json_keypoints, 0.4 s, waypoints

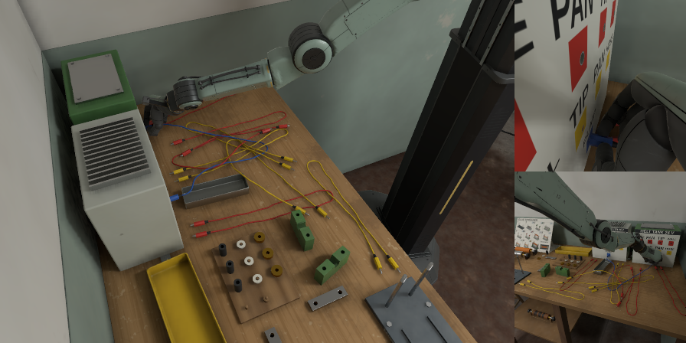R 863 -133 32, 50 10 -86, 19 -98 0, 0, tips 16 42 127, 24 67 131, 8 54 76, -14 51 67. Base. Camera 646 813 827, -10 -66 -74, -99 15 -1
{"arm": {"points": [803.2, -144.3, 135.8, 860.7, -122.8, 32.2, 864.6, -142.4, 32.2], "thumb": [16.4, 41.9, 127.3], "index": [24.4, 67.4, 131.4], "middle": [8.2, 54.3, 75.9], "ring": [-13.9, 51.4, 67.0]}, "base": [0.0, 0.0, 0.000]}

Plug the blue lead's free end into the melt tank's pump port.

{"arm": {"points": [788.5, -146.9, 154.5, 846.0, -126.0, 50.7, 849.8, -146.3, 50.8], "thumb": [15.7, 41.8, 127.5], "index": [24.3, 66.7, 132.0], "middle": [8.2, 54.3, 75.8], "ring": [-13.9, 51.5, 67.9]}, "base": [-0.1, 0.0, 0.000]}
